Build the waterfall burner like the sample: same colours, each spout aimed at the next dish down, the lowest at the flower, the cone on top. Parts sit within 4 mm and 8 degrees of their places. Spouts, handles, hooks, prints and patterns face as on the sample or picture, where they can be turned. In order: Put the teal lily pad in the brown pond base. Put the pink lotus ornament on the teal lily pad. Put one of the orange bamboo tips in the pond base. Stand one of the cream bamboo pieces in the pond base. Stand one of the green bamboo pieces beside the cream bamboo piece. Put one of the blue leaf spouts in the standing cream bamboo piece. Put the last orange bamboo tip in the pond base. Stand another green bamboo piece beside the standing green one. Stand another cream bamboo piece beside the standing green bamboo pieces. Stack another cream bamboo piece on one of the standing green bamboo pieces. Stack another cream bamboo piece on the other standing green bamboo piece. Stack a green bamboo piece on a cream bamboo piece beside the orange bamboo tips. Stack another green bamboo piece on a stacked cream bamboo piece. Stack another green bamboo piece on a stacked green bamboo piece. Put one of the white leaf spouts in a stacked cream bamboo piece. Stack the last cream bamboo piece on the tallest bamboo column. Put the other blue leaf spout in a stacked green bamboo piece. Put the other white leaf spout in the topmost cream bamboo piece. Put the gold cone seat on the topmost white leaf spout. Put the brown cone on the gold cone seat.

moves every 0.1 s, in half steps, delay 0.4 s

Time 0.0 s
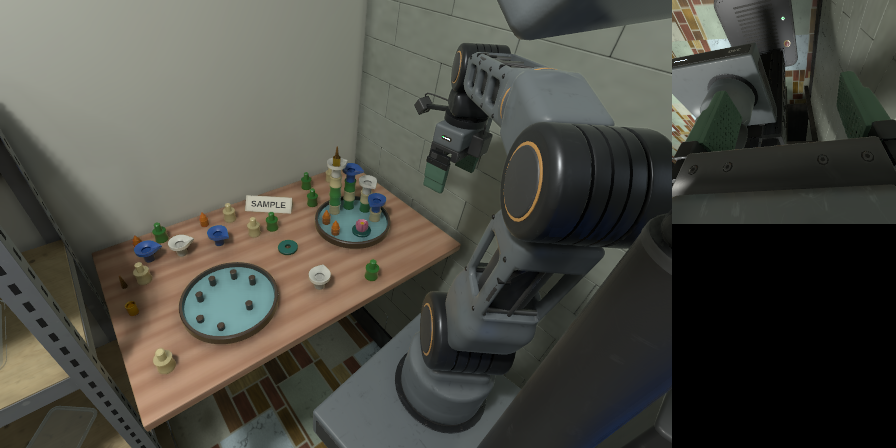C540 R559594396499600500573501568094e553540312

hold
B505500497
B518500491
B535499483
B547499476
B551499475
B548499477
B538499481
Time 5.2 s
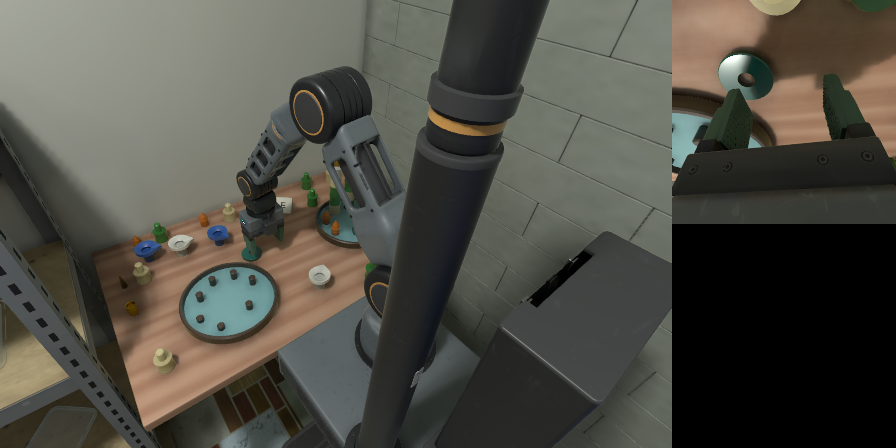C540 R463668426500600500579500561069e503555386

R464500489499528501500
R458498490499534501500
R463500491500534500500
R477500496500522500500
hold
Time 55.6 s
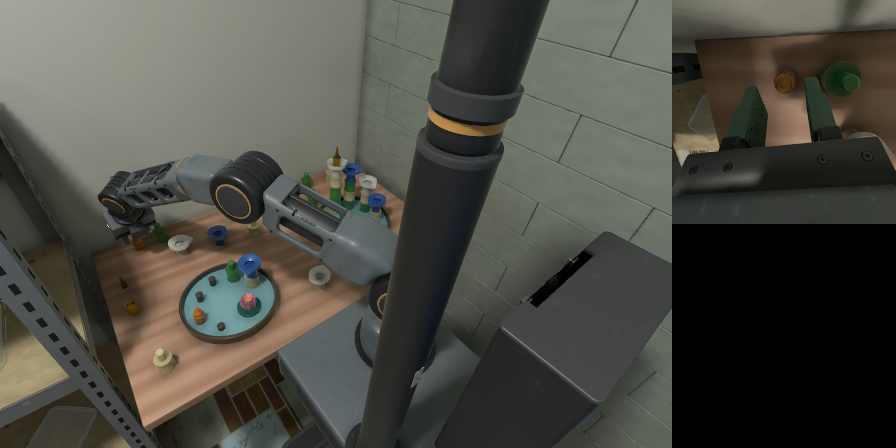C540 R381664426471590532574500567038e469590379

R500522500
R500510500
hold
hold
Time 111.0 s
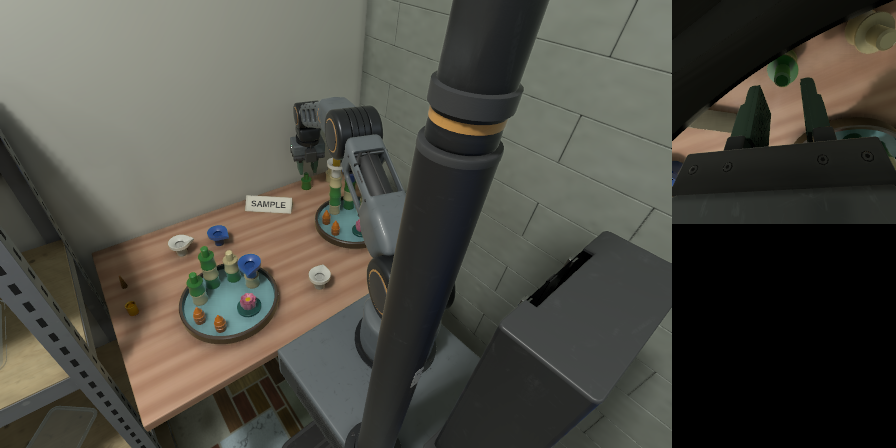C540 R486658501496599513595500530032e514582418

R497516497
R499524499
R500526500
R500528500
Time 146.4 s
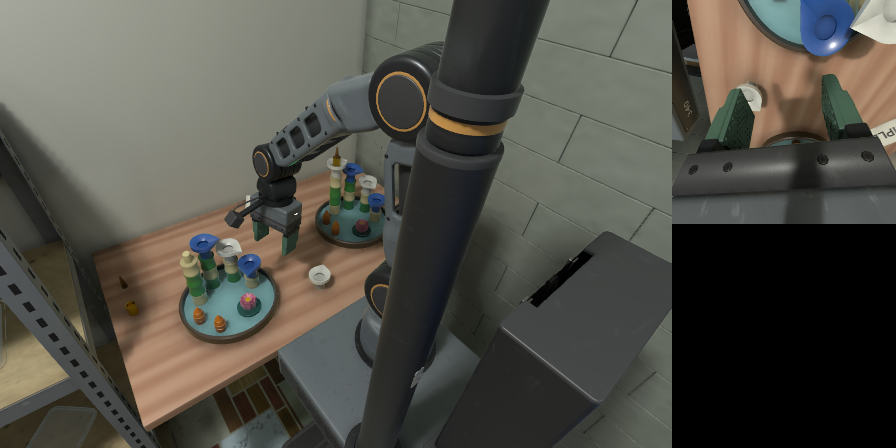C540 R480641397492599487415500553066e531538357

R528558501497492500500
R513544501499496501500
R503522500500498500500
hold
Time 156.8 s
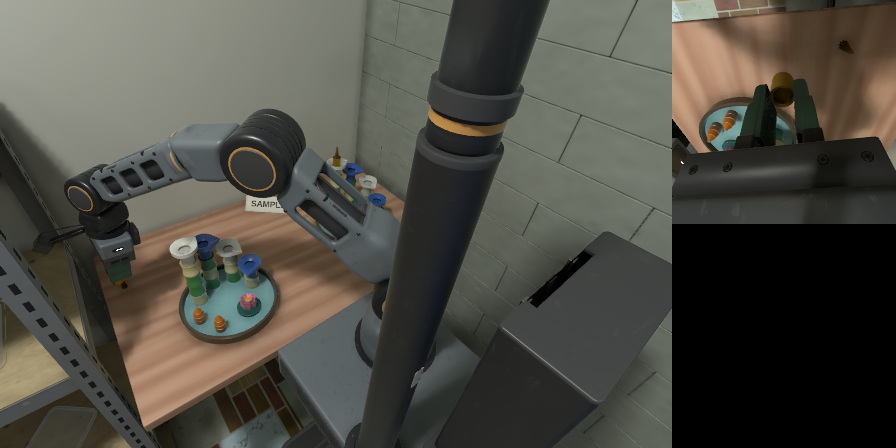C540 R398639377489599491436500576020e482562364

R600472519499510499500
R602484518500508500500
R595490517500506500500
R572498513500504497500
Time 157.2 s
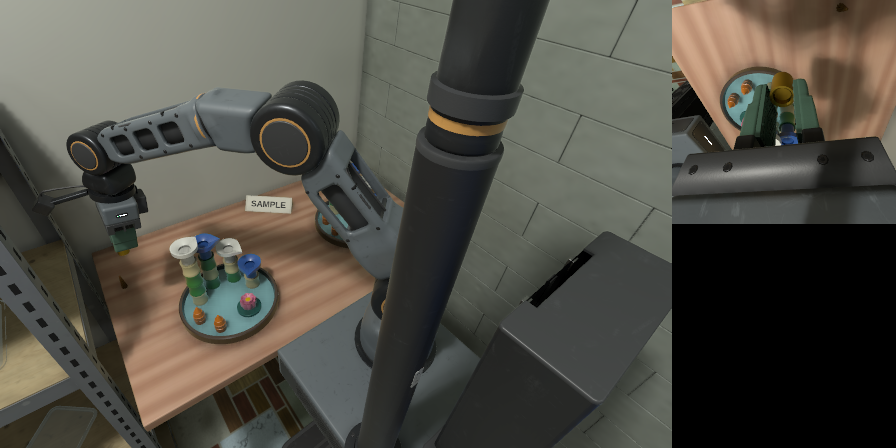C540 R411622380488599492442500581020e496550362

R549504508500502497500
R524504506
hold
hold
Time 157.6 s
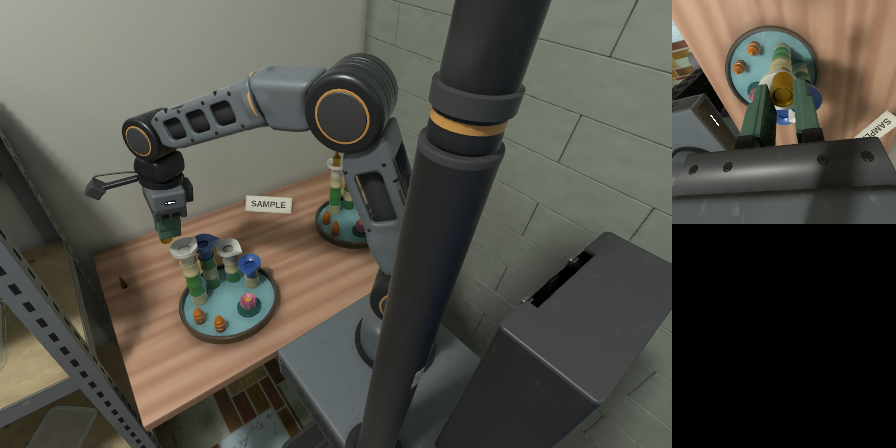C540 R430619383488599492446500584020e512543360

hold
R499512499
R499522499
R499526499
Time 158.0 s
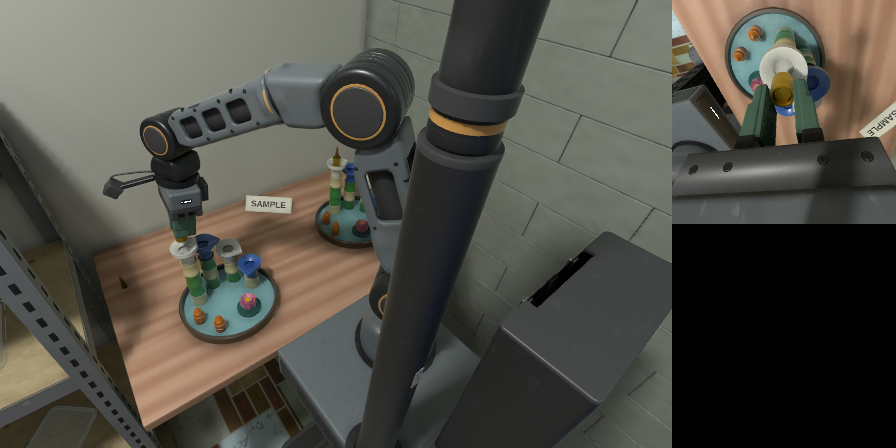C540 R433620384489599493446500584020e514542360

R500522500
R501520499
R500520500
R500516500
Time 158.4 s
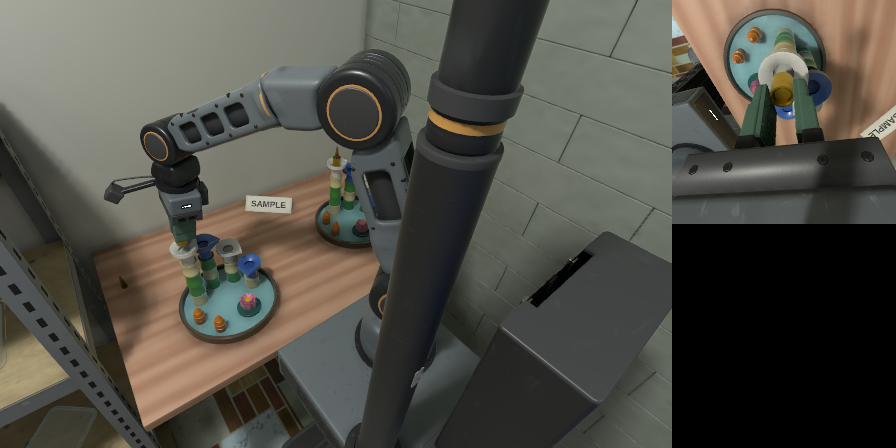C540 R433624384489599493446500584020e513542360

R500512500
R500506500
hold
hold
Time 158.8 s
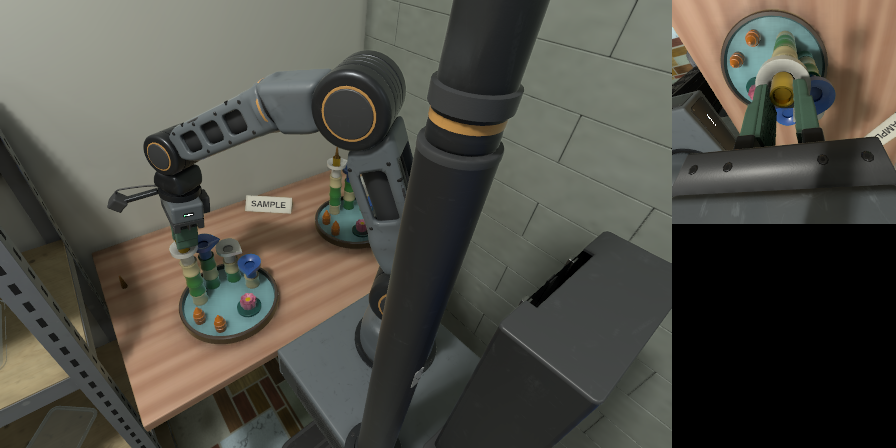C540 R433628383489599493446500584020e511543361

R500502500500500500511
R500500500
R500498500
hold
hold
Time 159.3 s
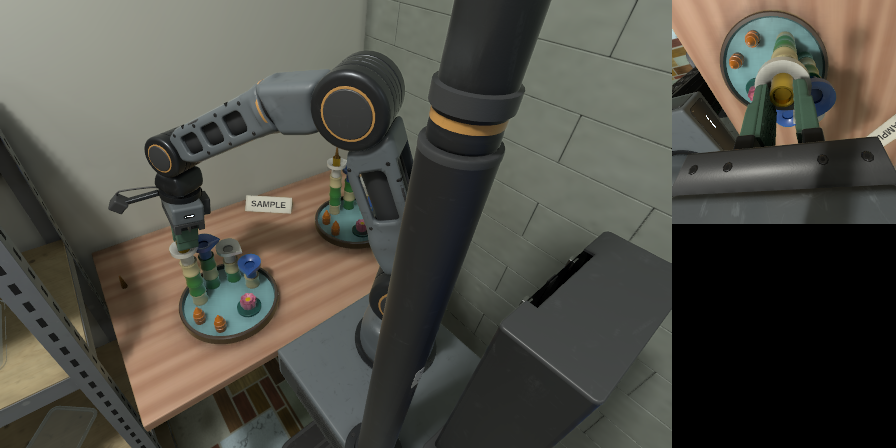C540 R433628383488599493446500584020e511543361

hold
hold
hold
R500478500
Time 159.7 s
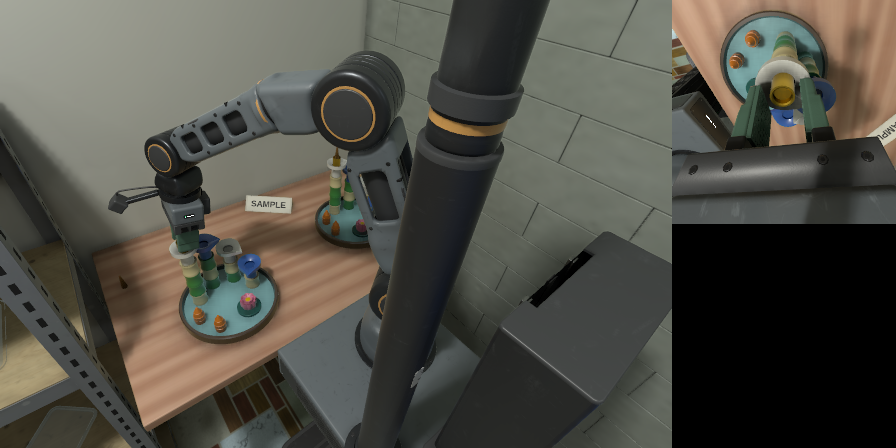C540 R433627383488599493446500584031e511543361

R497458500500502500495
R483450504
R465460509
R439492515499502501500
R419522519497502503500
R406540521498502506500
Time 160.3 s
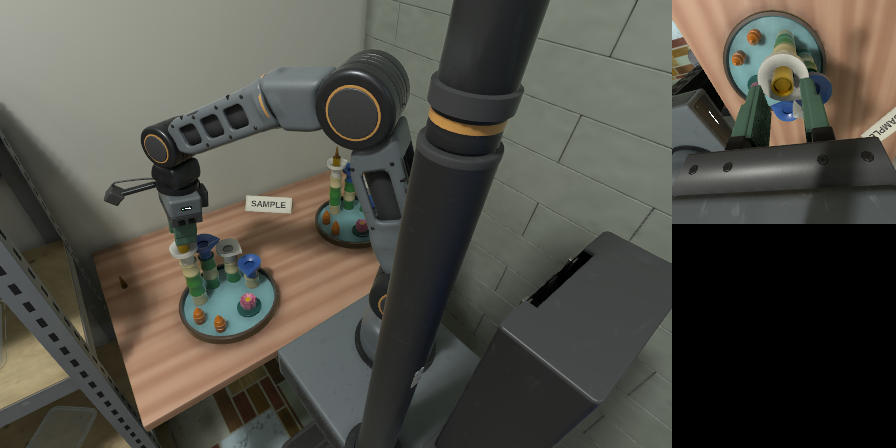C540 R432621384488599493447500585031e513542360

R402544523498504506500
R404546522498506506500
R402548523498506506500
R406554521498504506500
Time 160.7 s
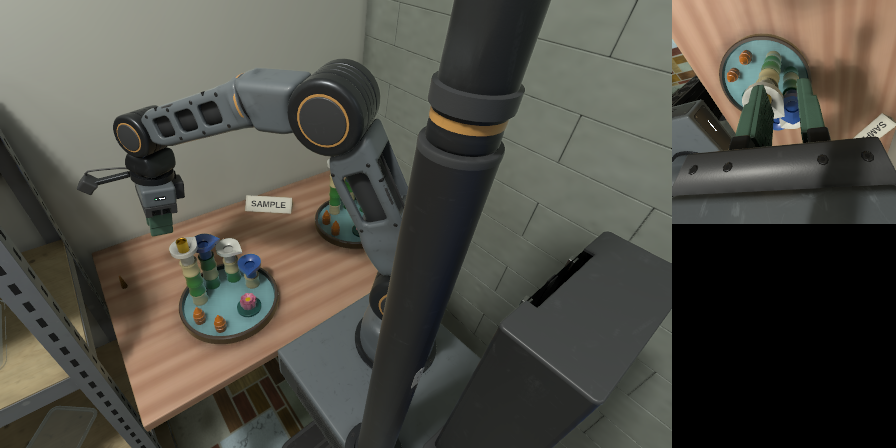C540 R416623387486599491448500585026e500549364

R413562520498504506500
R427576516498504506500
R443588513498504506500
R465594509499504504500
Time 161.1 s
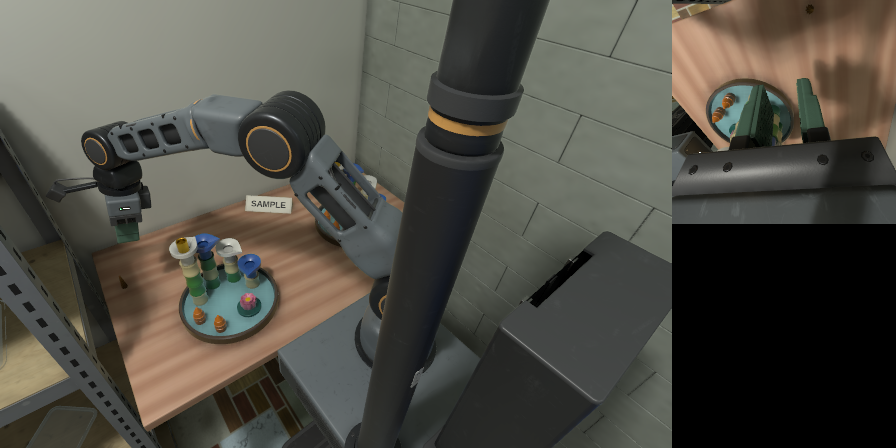C540 R396632391483598490451501587026e483563370

R483590504499504504500
R497570500
R500550500500500503500
R500526500
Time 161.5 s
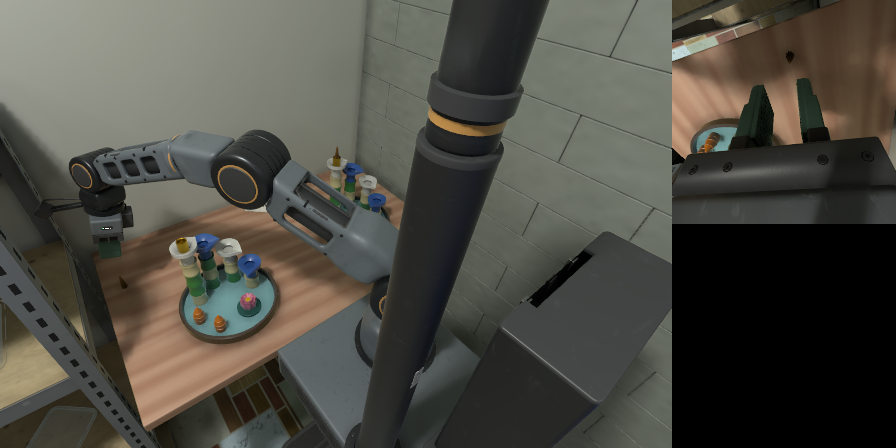C540 R384650394480597489453501589026e472579374

R500508500
hold
hold
R500508500
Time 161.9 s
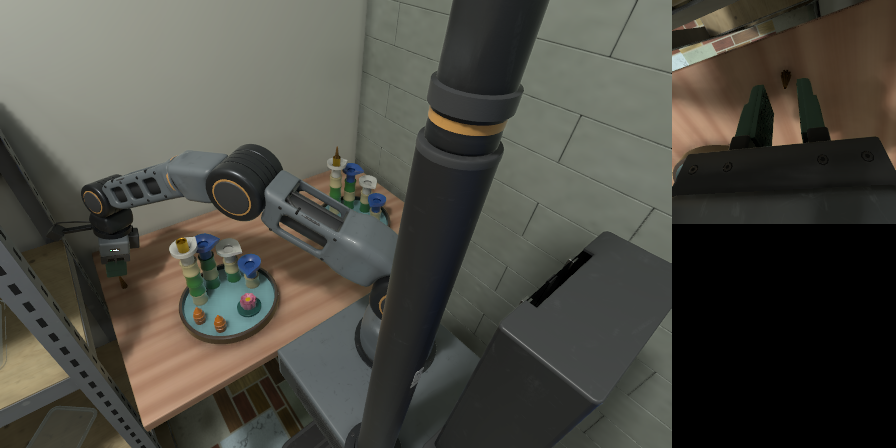C540 R384661394479597489454500589026e470583374

R500518500
R500528500
R500534500
R501536501
R501536501500500500482
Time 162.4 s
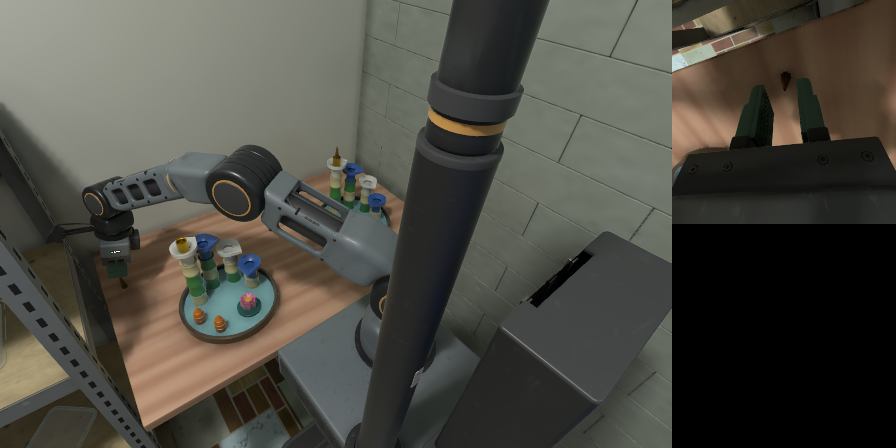C540 R384662394478597489454500589026e469584374

R500526500
R500514500
hold
hold
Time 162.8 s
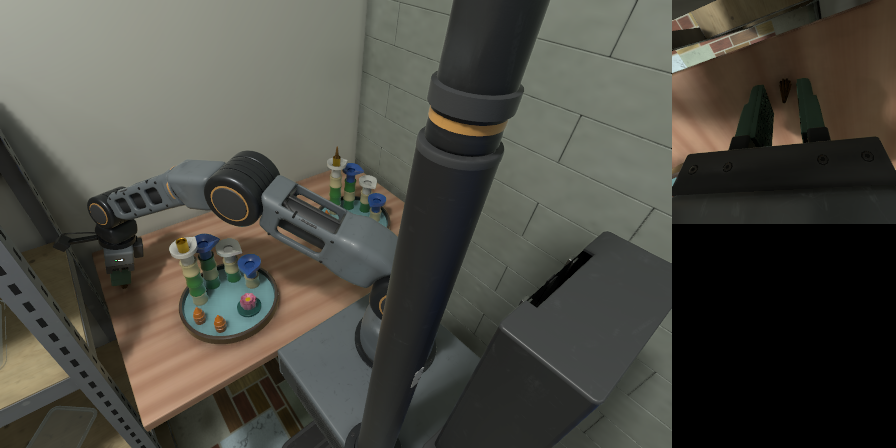C540 R384669394479597489454500589026e468588375

hold
hold
hold
hold
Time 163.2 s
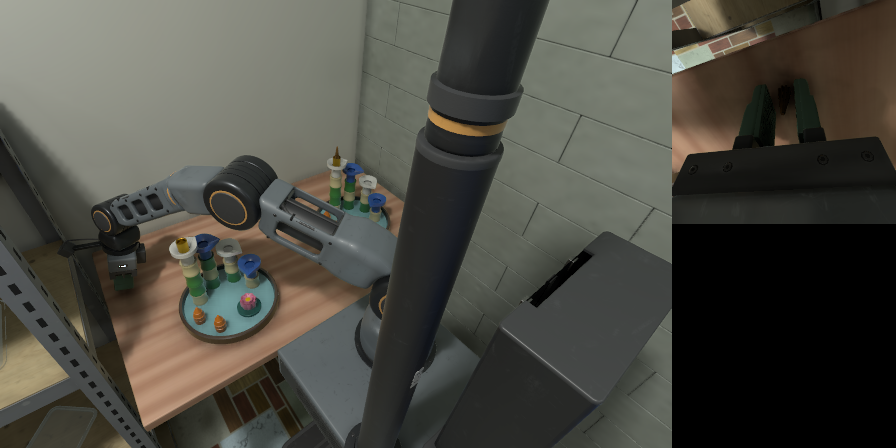C540 R384672394479597489454500589013e468589375

R500478500
R500454500
R500426500500502500500
R500410500500504500500
R506400500500510500500
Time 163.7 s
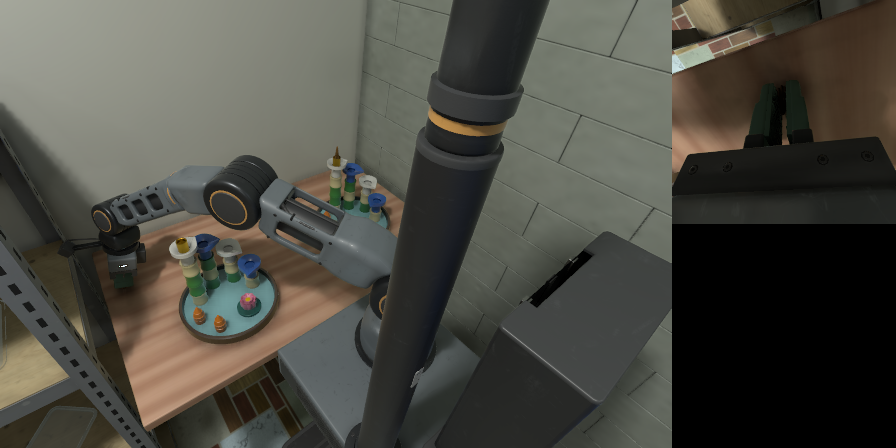C540 R384671394479597489454500589009e468588375

R514396496500514500500
R531402492500518500500
R550412488500522500500
R570428484500524500500
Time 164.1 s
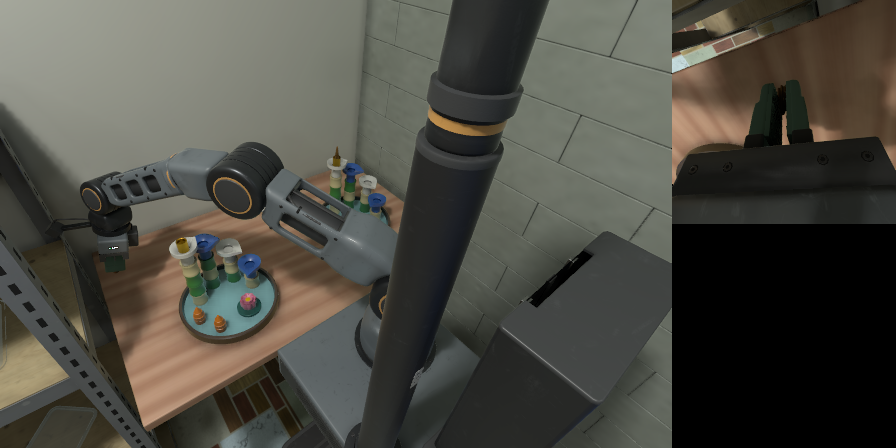C540 R384653394478597490457500590009e472579373

R582438479500524500500
R589450477499524499500
R593456476499524499500
R596460476499524499500
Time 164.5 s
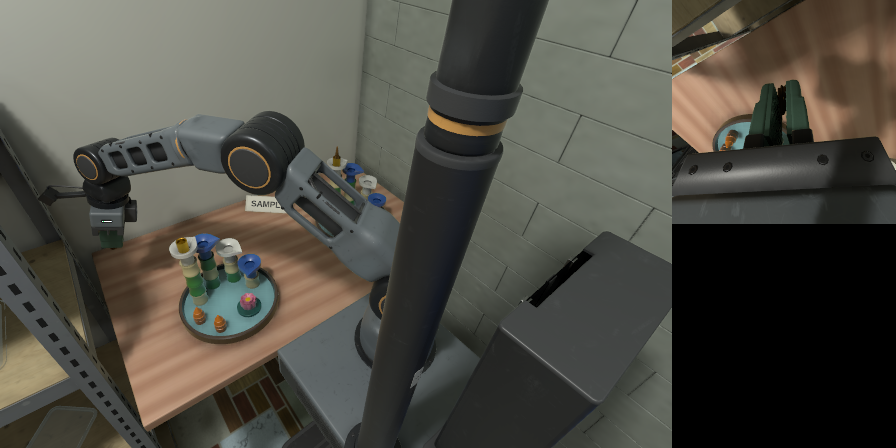C540 R394634392476597493471500596009e483563369

R593462476500522500500
R589464477501518499500
R582470479500514497500
R561480485499510499500
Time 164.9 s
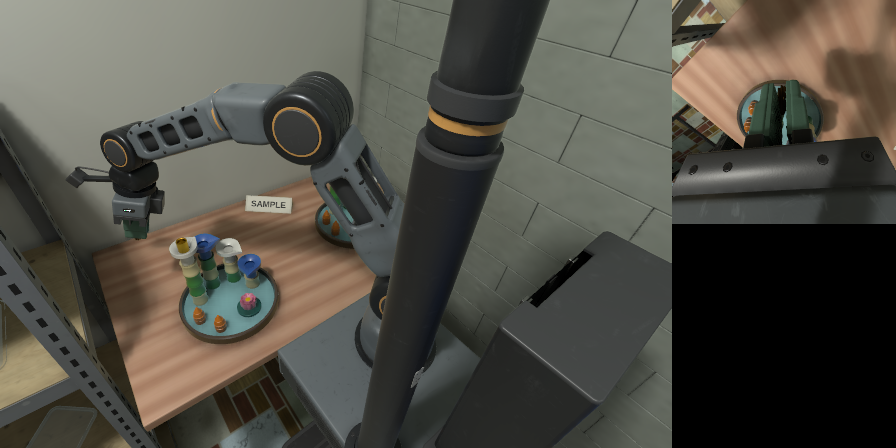C540 R413625387475597497489500599009e501548363

R543490490
R522496496
hold
hold
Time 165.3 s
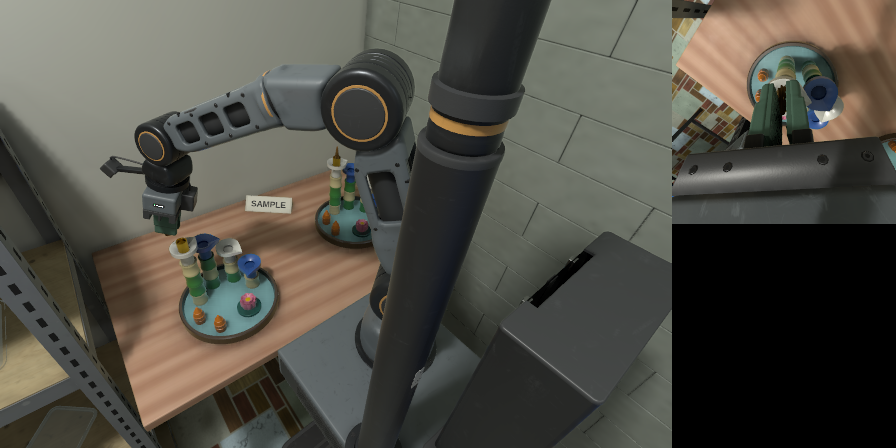C540 R429618383475597500500500600009e517541358

hold
R500510500501502499500
R499522499
R499528499500502500500
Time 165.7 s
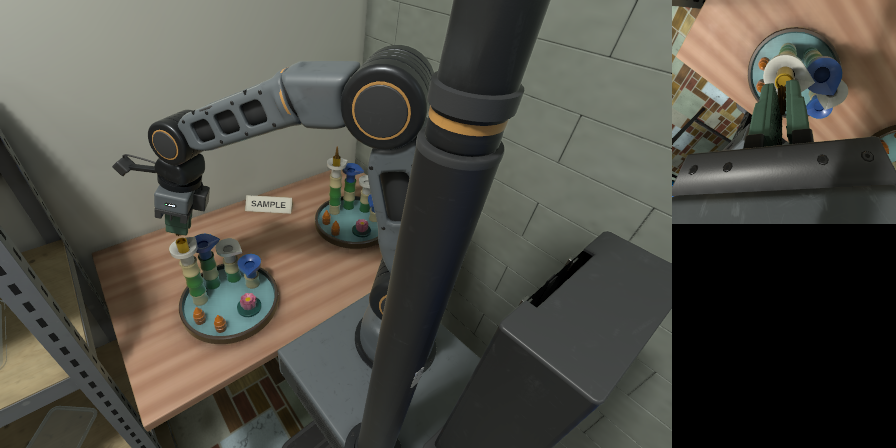C540 R432618383475597500500500600009e520540357

R500528500
R501522499
R500514500
R500506500
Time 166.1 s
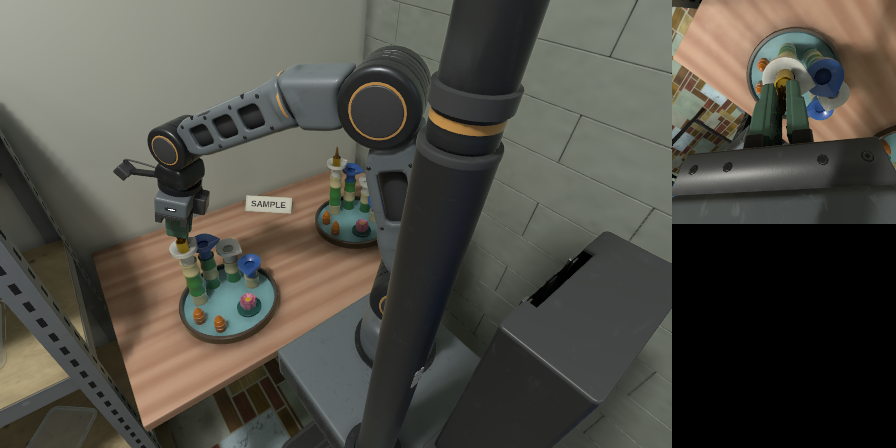C540 R432621383476597501501500600009e518540357

hold
hold
R500502500500500500511
R500500500
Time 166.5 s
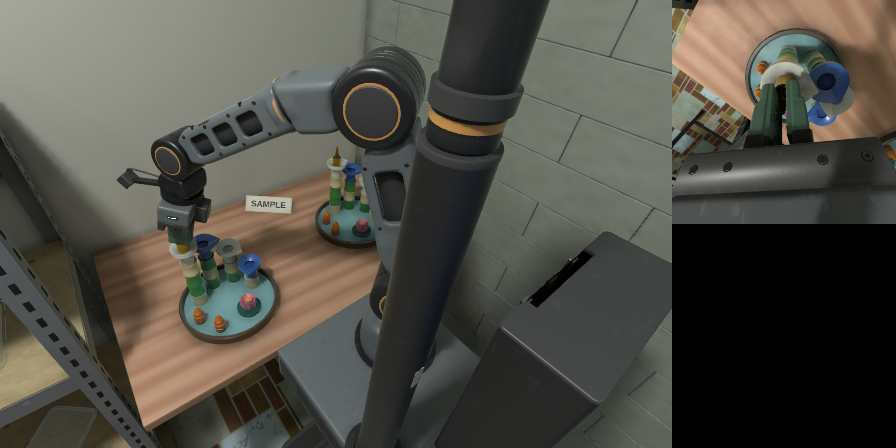C540 R432624382475597501501500600009e517541358

hold
hold
hold
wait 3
R500480500
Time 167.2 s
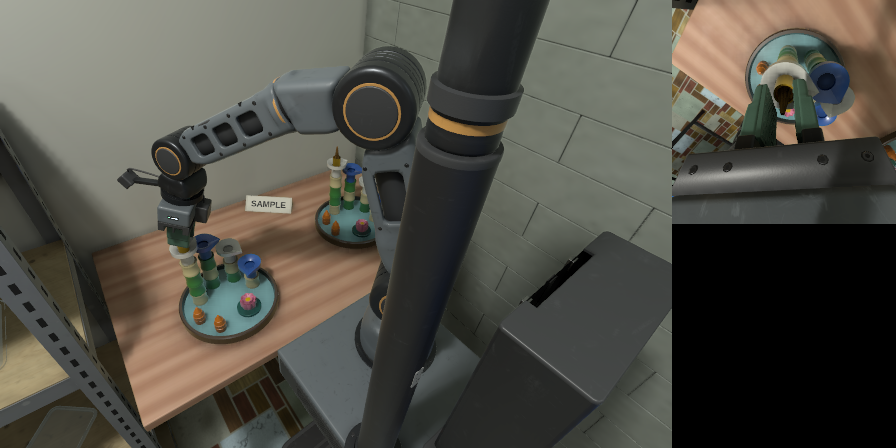C540 R432624382475597501501500600020e517541358

R500458500
R502444494
R506446484500500497540
R514456457499500492500
R524472430499500483500
R530482412500500479500
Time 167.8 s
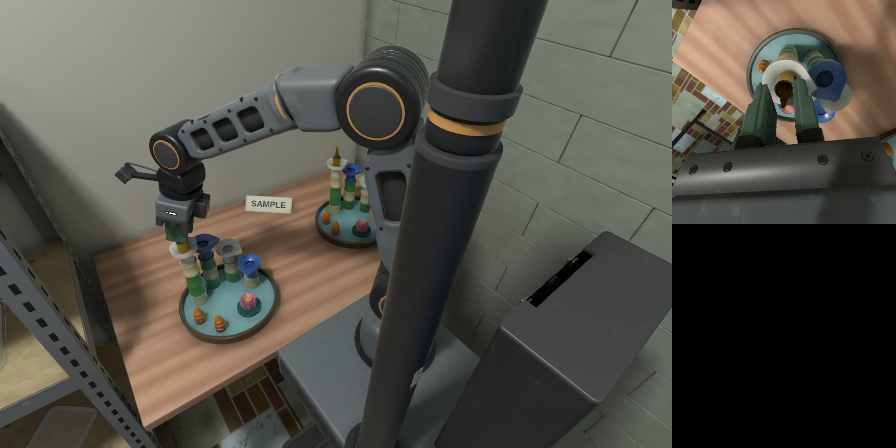C540 R432619382475597501501500600020e520540357

R532486406500500476500
R533490409499500477500
R528492420497500482500
R520498438498500487500
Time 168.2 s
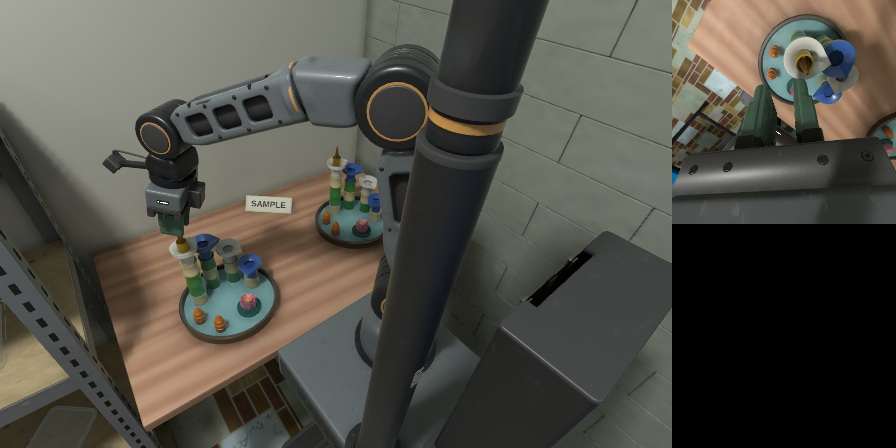C540 R436611372483599500501500600028e524539353

R514502457499500492500
R507504480
hold
R500500500
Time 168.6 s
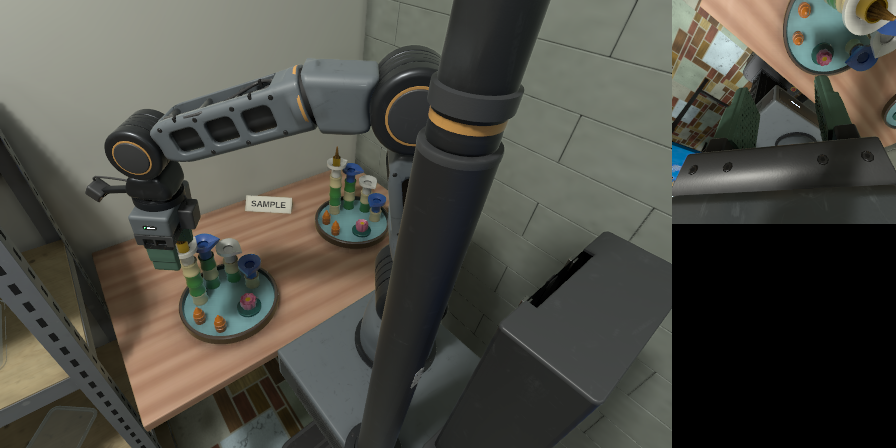C540 R442608354497600500501500600060e526539351

hold
hold
hold
hold
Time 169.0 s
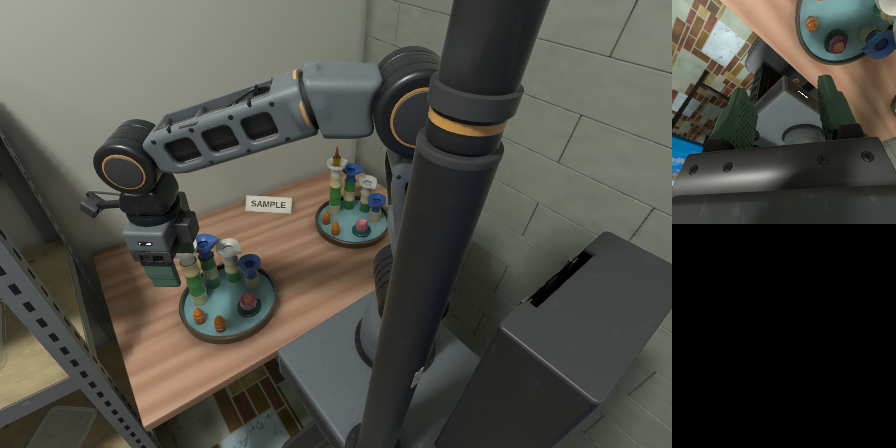C540 R444609350500600500501500600060e526539351

hold
hold
hold
hold
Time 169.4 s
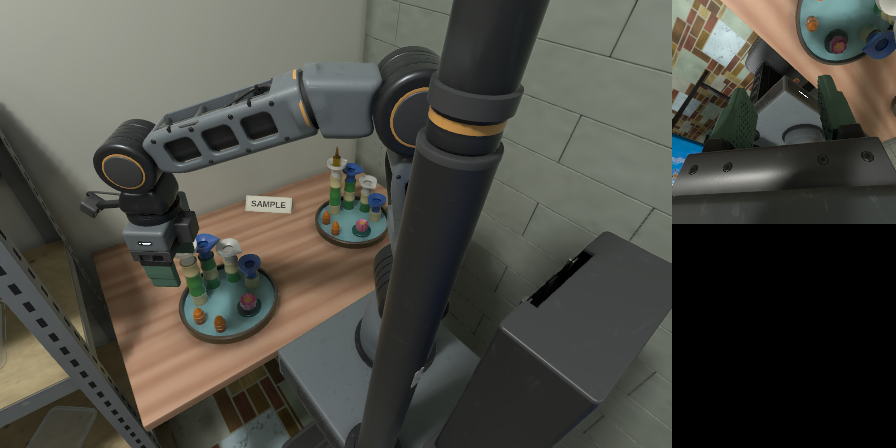C540 R444609350500600500501500600060e526539351

hold
hold
hold
hold
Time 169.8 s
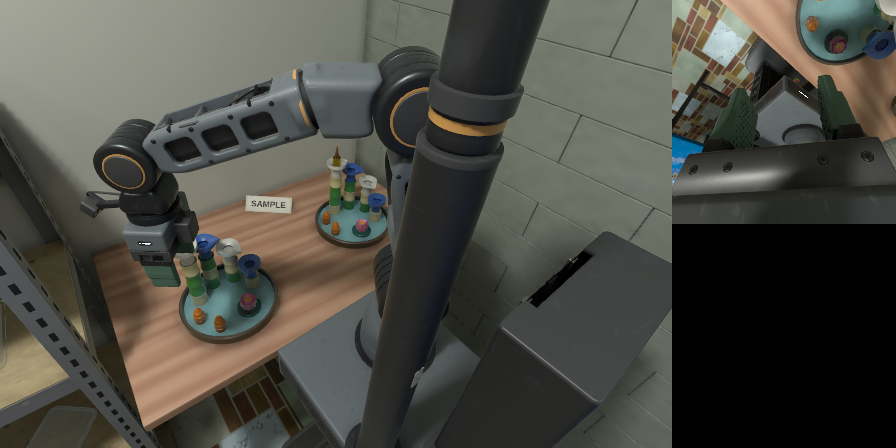C540 R444609350500600500501500600060e526539351

done
